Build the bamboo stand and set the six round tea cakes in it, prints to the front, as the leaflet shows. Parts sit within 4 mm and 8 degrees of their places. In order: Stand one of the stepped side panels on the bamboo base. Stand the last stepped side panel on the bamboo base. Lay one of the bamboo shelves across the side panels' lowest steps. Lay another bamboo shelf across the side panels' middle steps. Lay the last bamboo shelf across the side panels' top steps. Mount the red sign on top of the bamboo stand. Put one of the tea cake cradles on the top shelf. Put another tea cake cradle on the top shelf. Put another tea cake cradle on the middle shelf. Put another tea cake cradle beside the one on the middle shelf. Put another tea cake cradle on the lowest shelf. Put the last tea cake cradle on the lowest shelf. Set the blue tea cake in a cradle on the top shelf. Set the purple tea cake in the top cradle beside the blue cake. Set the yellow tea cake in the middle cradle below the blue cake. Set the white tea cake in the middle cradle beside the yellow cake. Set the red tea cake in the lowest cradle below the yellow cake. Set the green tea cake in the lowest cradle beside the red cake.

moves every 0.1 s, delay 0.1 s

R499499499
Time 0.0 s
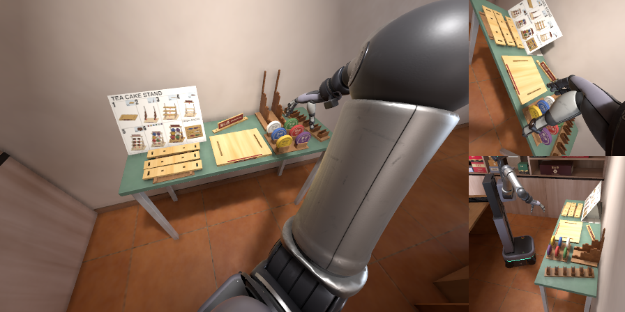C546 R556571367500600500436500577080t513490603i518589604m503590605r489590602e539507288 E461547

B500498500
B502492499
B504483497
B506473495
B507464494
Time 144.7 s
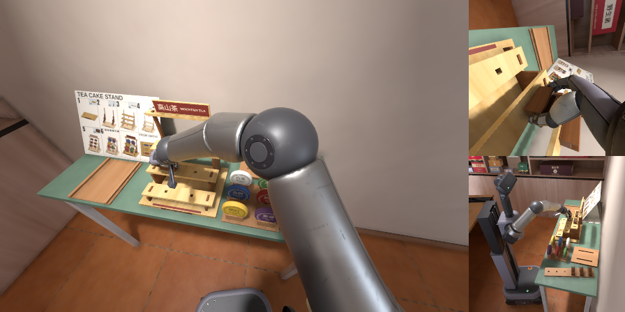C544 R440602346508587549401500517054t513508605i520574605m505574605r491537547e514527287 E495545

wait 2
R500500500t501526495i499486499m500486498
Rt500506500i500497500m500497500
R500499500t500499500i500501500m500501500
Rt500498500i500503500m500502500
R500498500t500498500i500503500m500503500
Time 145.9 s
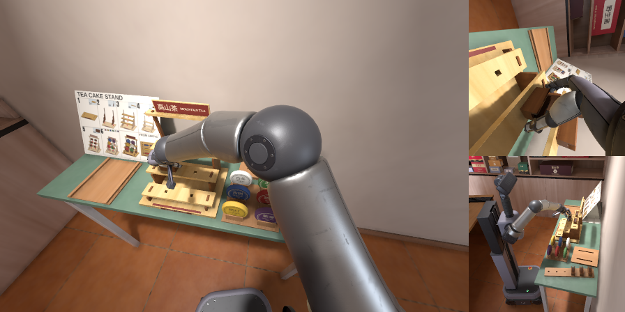C544 R440597343508586550401500517080t512492604i520585606m505587606r491534551e516522284 E495545

R549483470500498500500t500501501r500500503
R557488470500498500500
R560491472500498500500t500501500
R562493475500498499500
R564494483500497499500
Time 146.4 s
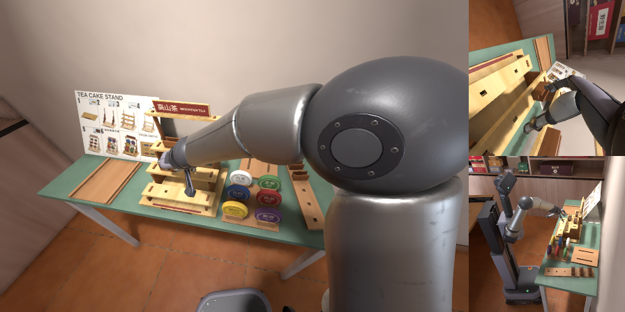C544 R461591332506586550401499514076t513494604i519581607m505585605r491534555e529508269 E495545

R566495490
R567496500499497500500e591513511
R567497507e602531517
R565499514499497500500
R564500519
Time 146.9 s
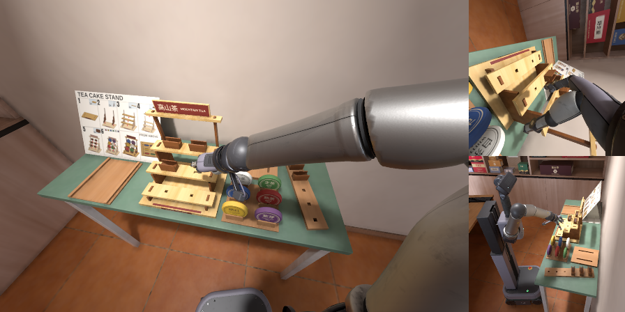C544 R486589330504586550401499510077t513494604i519581607m505585605r491534555e557510270 E495545

R563500522500498499500
R563500523500498499500
R563503522500498499500
R563506521500497500500
R561510518
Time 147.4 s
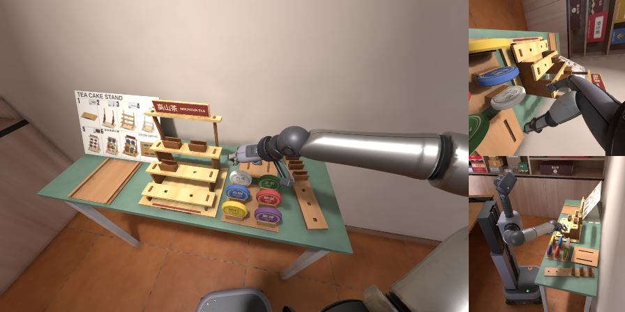C544 R513589339503586550400500507077t513494604i519581607m505585605r491534555e590533271 E495545

R558513515500498499500
R554517512500498499500
R551520509500498499500
R548523507500498500500
R547526505500498500500
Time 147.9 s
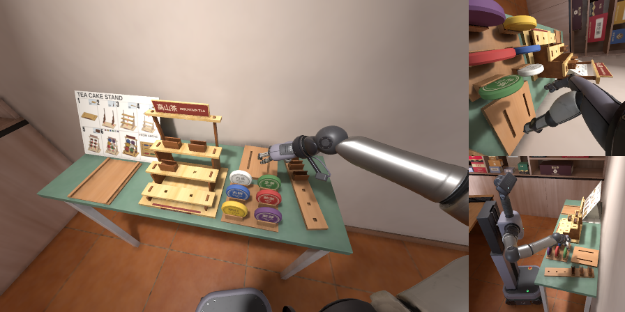C544 R537595345501586550400500503077t513494604i519581607m505585605r491534555e602550264 E495545

R546528503500498499500
R545529502500498499500
R544530501500498499500
R543529501
R539527501500499500500
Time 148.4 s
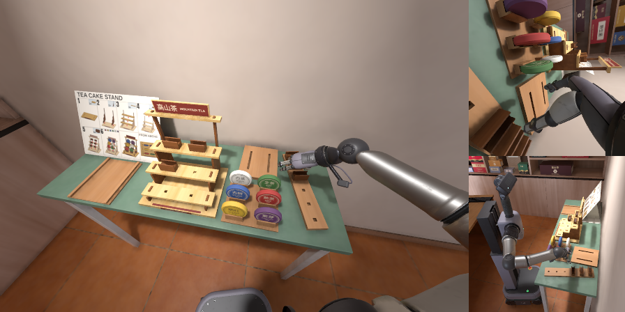C544 R557607347500586550400500500077t513494604i519581607m505585605r491534555e606562259 E495545

R533522501500499500500
R521514501
R510507500
hold
hold
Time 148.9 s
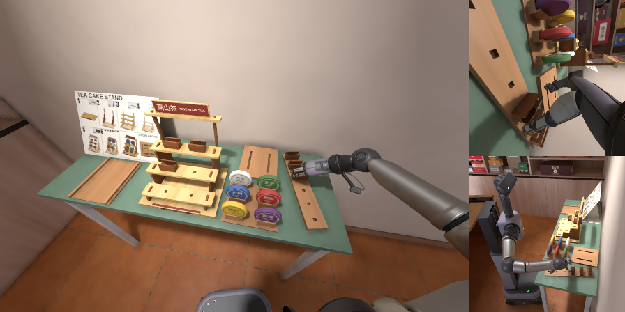C544 R570616347499586550400499499077t513494604i519581607m505585605r491534555e607566257 E495545

hold
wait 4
R498499500
hold
hold
R499499500
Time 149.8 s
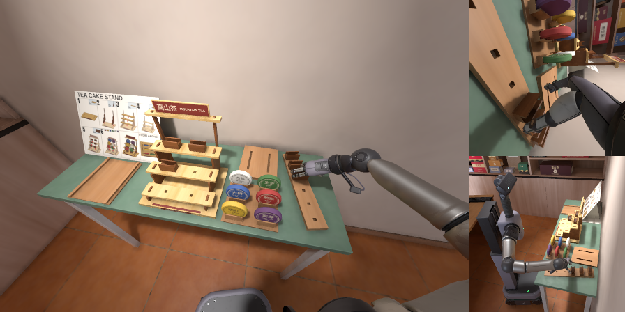C544 R570616347499586550400500499077t513494604i519581607m505585605r491534555e607566257 E495545

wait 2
R499509505t500498500i501505499m500502501
R499519510
R499526514i500505499m500501500
R499525515i500503499
R499517510
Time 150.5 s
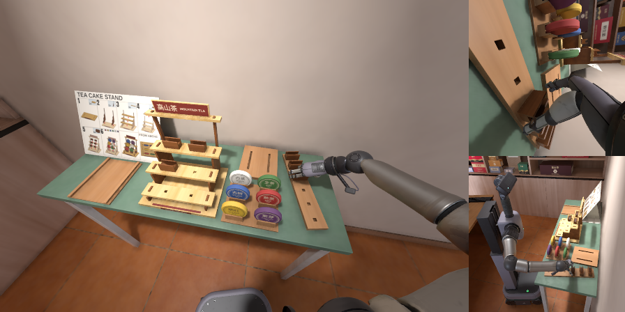C544 R570622351499587550400500499080t512492604i520586606m505587605r491534555e606563261 E495545

hold
R499502501
hold
hold
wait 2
Rt500507500i500495500m500495500
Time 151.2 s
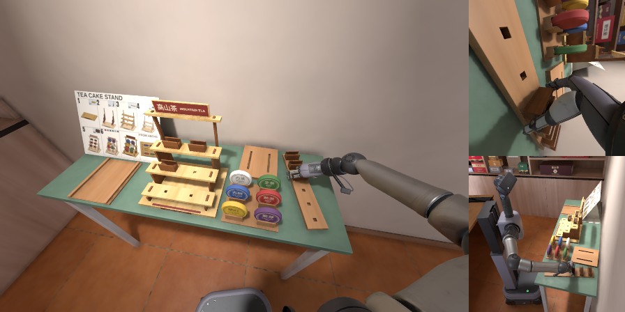C544 R569625353499586550400500499080t513492604i520587605m505587605r491534555e604562265 E495545

hold
Ri500495500m500495500
Rt500505500i500495500m500495500
Rt500506500i500495500m500495500
Rt500507500i500495500m500495500
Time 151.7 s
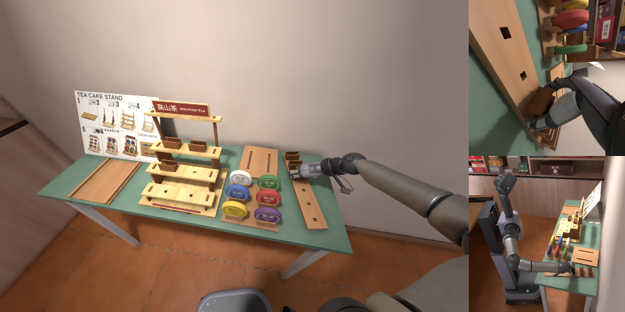C544 R569625353499586550400500499066t513501604i520578605m505579605r491534555e604562265 E495545

Rt500506500i500495500m500495500
Rt500506500i500495500m500495500
Rt500501500i500499500m500495500
Rt501515499i500494500m500494499
Rt502530496i499486500m500488498r500500498
Rt503541490i499480498m500482496
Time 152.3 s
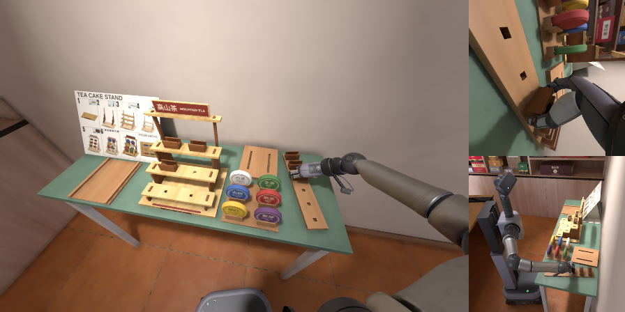C544 R569625353499586550400500499055t513506604i520574605m505574605r491534555e604562265 E495545

R499492499r500500498
R498480500t503540489i498479497m500480496r500500498
R493468497r500500498
R483462493500501500500m499480496r500500498
R472460487500502500500
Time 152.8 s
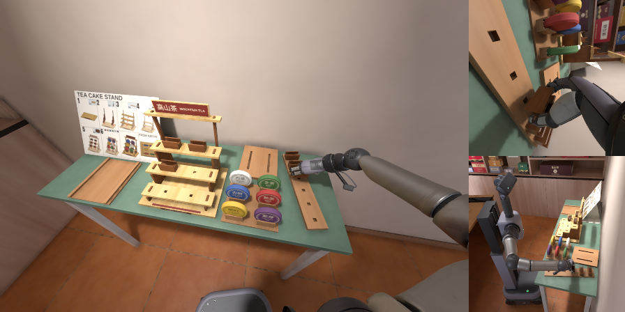C544 R568619352499586550400500499054t513507605i520573605m506574605r491534551e604561263 E495545

R461459483r500500498e505500485
R455458480500503500500e503500490
R452458478500503500500r500501498
R450459479500503500500
R448462479500503500500
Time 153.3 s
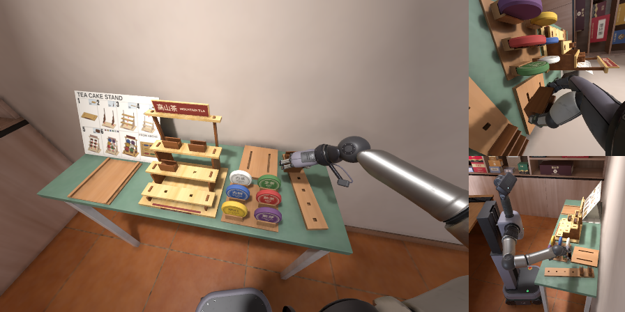C544 R552601345501586550400500503054t513507605i519574605m505574605r491535549e606560258 E495545

R445466481500503500500r500501498
R441471482500503500500
R438477485500503500500
R435483487500503501500
R434489490499503501500
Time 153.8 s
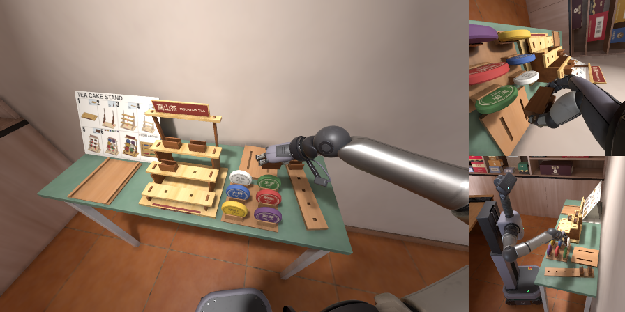C544 R528589338504586551400501507054t513507605i519574605m505574605r491536547e602547262 E495545

R433494492499503501500e455449526
R432499494500503500500e446450526
R432502497500503500500e437452524
R432503500
R432504504500502501500
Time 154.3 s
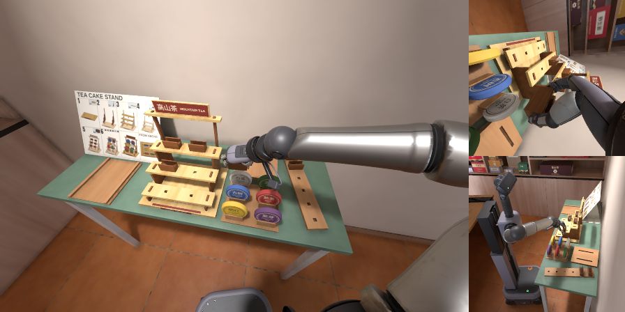C544 R501587335507586550401501512054t513507605i519574605m505574605r491536547e582525272 E495545

R433506509500502501500
R433508513500503501500
R437511515
R442513516500503500500e435502515
R455518513e444505510
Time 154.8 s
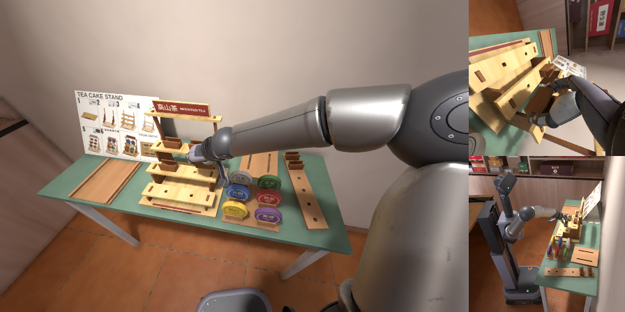C544 R473591339508587549401500515054t513507605i519574605m505574605r491536547e549514280 E495545

R472524509e446501499
R488523504e455497490
R496514501e470496489
Re486498493
Re496499497
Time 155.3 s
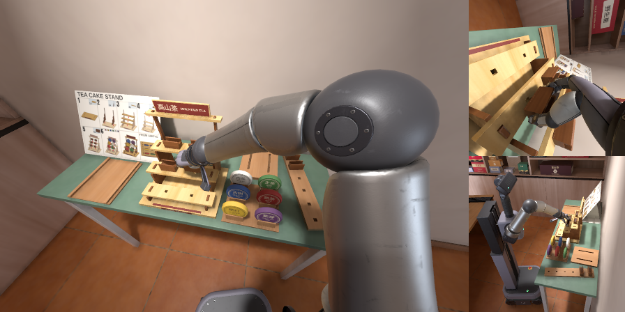C544 R464599342509587549401500517054t513507605i519574605m505574605r491536547e529515281 E495545

Re500500499
Re501500500
Re501500500
Re500499500
Re500499500
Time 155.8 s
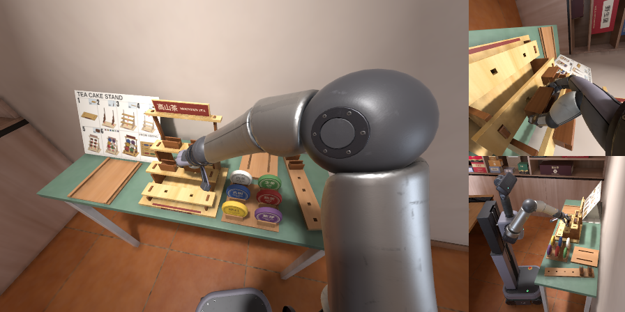C544 R464598342509587549401500517054t513507605i519574605m505574605r491536547e528515280 E495545

Re500499500
Re500500500
Re500500500
Re500500500
hold
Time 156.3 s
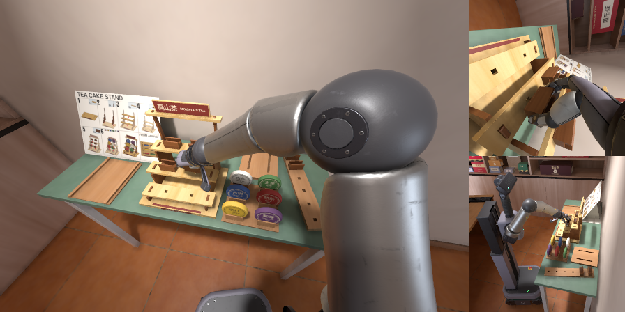C544 R464599342509587549401500517054t513507605i519574605m505574605r491536547e527515280 E495545

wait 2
R500502499
R501504499
R501505499
R500505499501500501500
R500506499
R500507499
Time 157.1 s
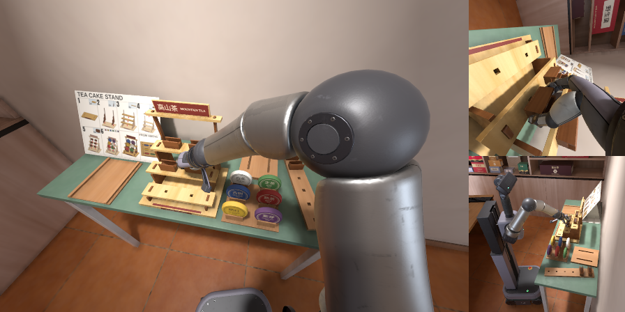C544 R464601342508587549401500517054t513507605i519574605m505574605r491536547e521514276 E495545

R499507499t502539489i499479498
R500505500
hold
hold
Rt502536491i499481498m500482497
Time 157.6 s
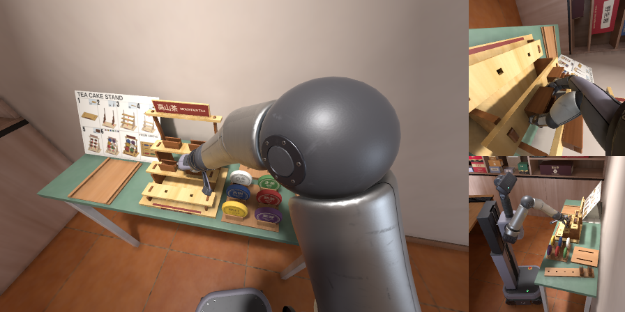C544 R464603342508586550401499517054t512507605i520574605m505574605r491536547e517514275 E495545

R500500500t501517498i500491500m500492499
R500499500t500499500i500501500m499500500
Rt500498500i500502500m500502500
R500498500t500498500i500503500m500503500
R500495498t500497500i500504500m500504500
R499484492t501489499i500509500m500508500r500499503
R502473485t501488499m500510500r500499504
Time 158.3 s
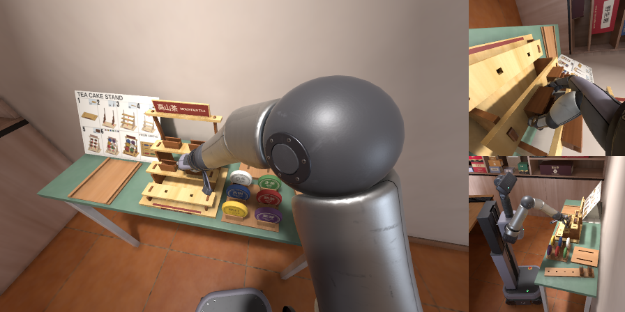C544 R464602342508587549401499517061t512504604i520578605m505578605r491536547e518514275 E495545

R520470482500499500500t501492500i500505500m500506500r500500505
R542474483500498500500t500498500i499500500m500501500r500499505
R560482486500497500500i500499500r500499504
R568487490500497500500r500499503
R570491494500497500500
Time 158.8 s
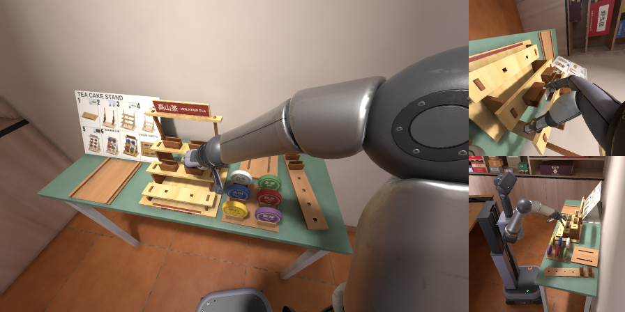C544 R478592336507586550401499515078t513494604i520584605m505585605r491534554e548510274 E495545

R571493499500497499500
R571496503499497499500
R571498507499497499500
R570500511499497500500
R569502514500497500500
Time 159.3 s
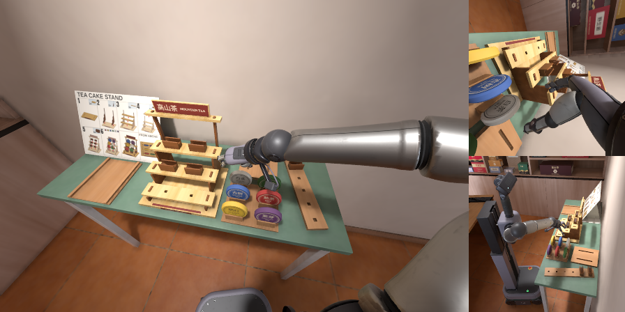C544 R508589337505586550401500510078t512494604i520585605m505585605r491534555e587530271 E495545

R568506517500497500500e545557481
R565511519500497499500e534551483
R560516520500497499500
R555519521500497499500
R550523521500497499500
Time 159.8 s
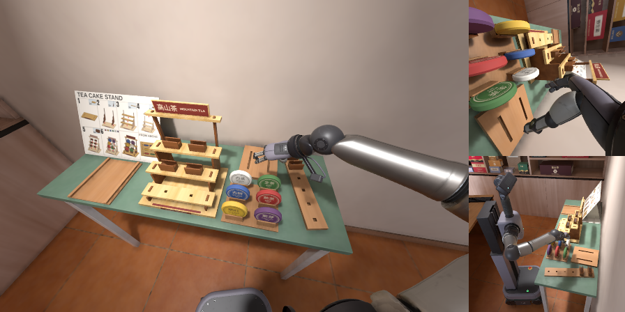C544 R533592343502586550400499506078t512494604i520585605m505585605r491534555e601548265 E495545

R547526522500497499500
R544529523500497499500
R543530524
R542532524500498500500
R541532523500498500500
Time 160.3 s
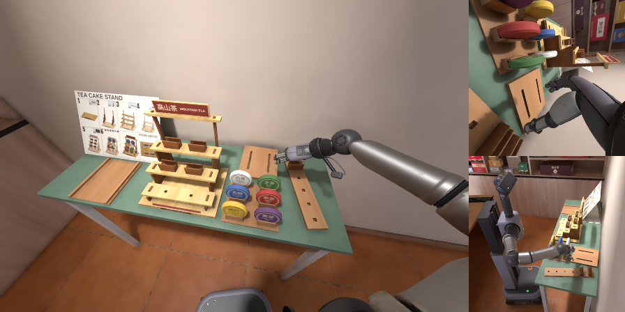C544 R553604353501587550400500502078t512494604i520585605m505585605r491534555e603556265 E495545

R537529521501498500500
R531524518501498499500
R519515512
hold
hold
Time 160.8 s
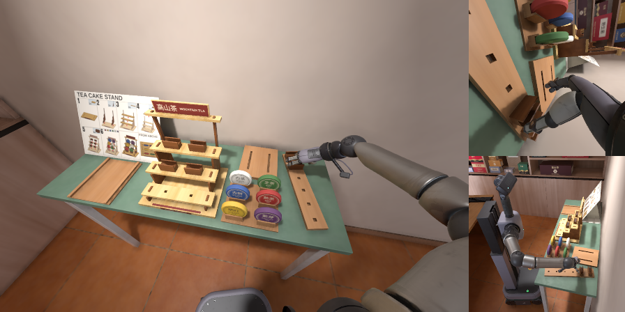C544 R569616362499587550400500499078t512494604i520585605m505585605r491534555e600559272 E495545

R500499499
hold
hold
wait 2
Re501504500
Re502508499
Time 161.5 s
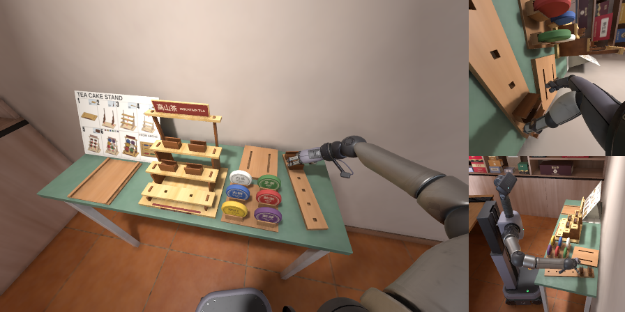C544 R569616362500586550400500499078t512494604i520585605m505585605r491534555e600559272 E495545

Re503513499
hold
R500507504t500507500i500495500m500495500e500512503
R500521512
R500529516t500506500i500496500m500495500
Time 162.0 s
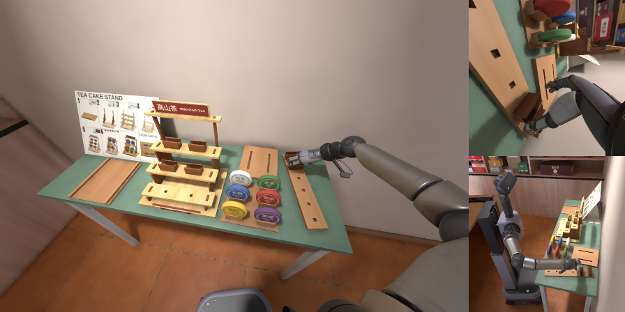C544 R569618364500586550400500499069t513499604i520580605m505581605r491534555e601564273 E495545

R500526515t500506500i500496500m501495500
R499515509t500507500i500495500m501495500
R499506504t500507500m500495500
Rt500506500i500496500m500495500
Rt500507500i500497500m500497500
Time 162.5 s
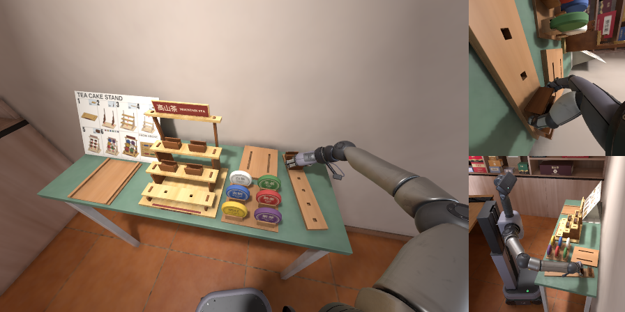C544 R570625368500586550400500499057t512506604i520575605m505576605r491534555e598566278 E495545

Rt501522498i499490500m500490499r500500498
Rt503535492i499483499m499484497
Rt504539490i499480499m499481496r500500498
Rt504539489i499478498m499479496r500500498
Rr500500498
Rr500500498
R499493499t503539488r500500498
R498480499
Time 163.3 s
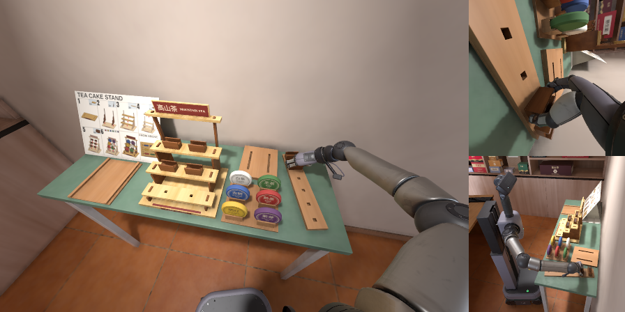C544 R570625368500586550400500499054t512508605i520574605m505575605r491534551e598566278 E495545

R491468497r500501498
R477464493500501500500
R462465489
R450466486500502500500r500501498
R443467484500502500500
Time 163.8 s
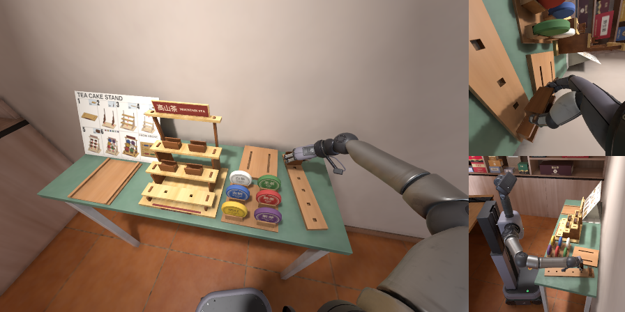C544 R562613365500586550400500500054t512508604i520574605m505575605r491535549e599561275 E495545

R440468483500502500500
R439470481500502500500e495482501
R438473479500503500500e493481503
R437476476
R437481473500502501500
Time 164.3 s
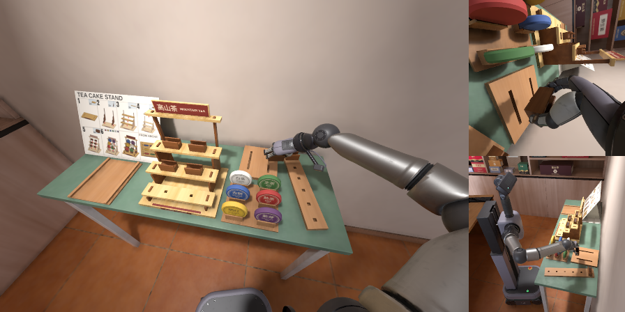C544 R537601358502586550400501504053t512508604i520574605m505575605r491536547e597552275 E495545

R437486470500502501500
R438490468500503501500
R439493466e473464510
R439496464500503500500e467461510
R439499463
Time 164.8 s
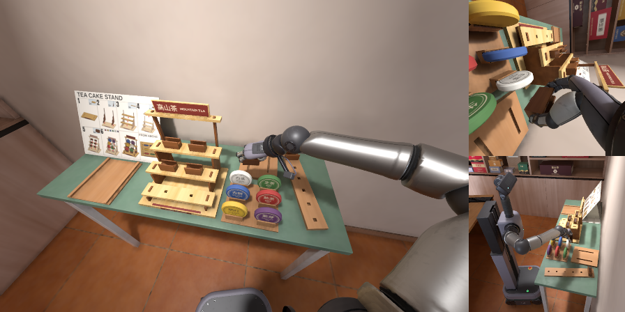C544 R511595345504586550400500507053t512508604i520574605m505575605r491536547e587538279 E495545

R439500463500503500500
R439500464499503501500e450465511
R438501466e449476515
R436503471499503501500e449488521
R434506477
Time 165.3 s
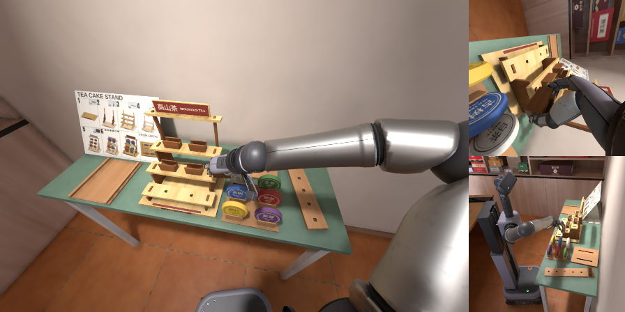C544 R488595331506586550401501510053t512508604i520574605m505575605r491536547e571525283 E495545

R431508485500503501500
R430510493500503501500
R431513501
R432515507500502501500
R436517511500502501500
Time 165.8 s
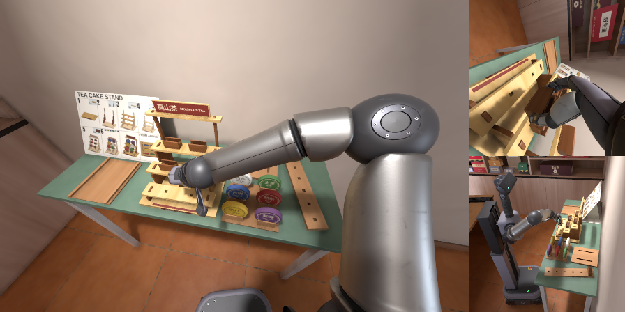C544 R457600326508587549401500514053t512508604i520574605m505575605r491536547e539526293 E495545

R441519512500502501500
R454522510
R471527507501501500500e470526509
R487525504e484521508
R496516502e493513506
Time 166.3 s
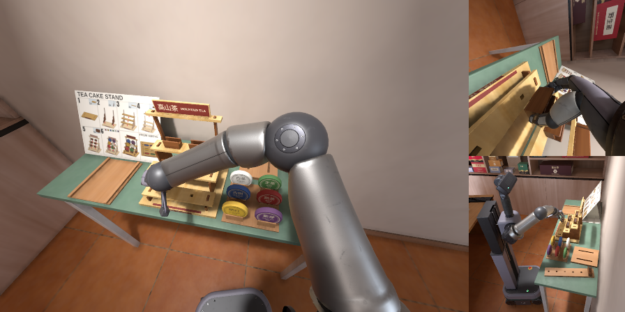C544 R437608329508587549401500516053t512508604i520574605m505575605r491536547e522534296 E495545

R500506501e498504502
hold
hold
hold
hold
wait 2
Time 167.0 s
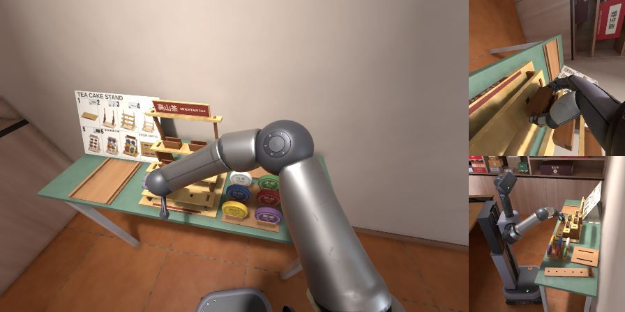C544 R436613330508586550401500517053t512508604i520574605m505575605r491536547e520537297 E495545

Ri497478497m500479495r500501500
R501500500
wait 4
R501500499
R503501499499500500500
R503502499
